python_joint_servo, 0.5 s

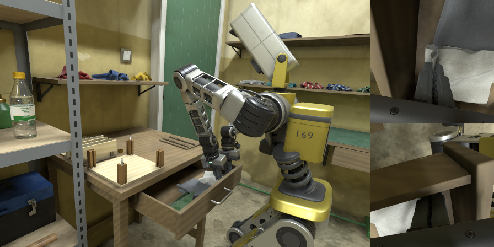R joints 62 50 -97 128 -111 74 169, 251 -133 720, -17 13 -98, -99 -3 17, 2. L joints 112 -10 -146 114 -61 5 173, 256 -43 730, -19 -34 -92, 98 -6 -18, 4. Torso joints 332. Base. Camera -130 791 1182, 57 -79 -22, -80 -59 6
right.servo_j([1.076, 0.869, -1.685, 2.235, -1.940, 1.296, 2.944])
right.gripper.move(0.002)
left.servo_j([1.953, -0.180, -2.552, 1.990, -1.070, 0.095, 3.020])
left.gripper.move(0.004)
torso.move(0.332)
base.move(0.000, 0.000, 0.000)

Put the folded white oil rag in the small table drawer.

right.servo_j([1.063, 0.872, -1.695, 2.225, -1.942, 1.298, 2.938])
right.gripper.move(0.005)
left.servo_j([1.936, -0.198, -2.565, 1.973, -1.109, 0.085, 2.969])
left.gripper.move(0.000)
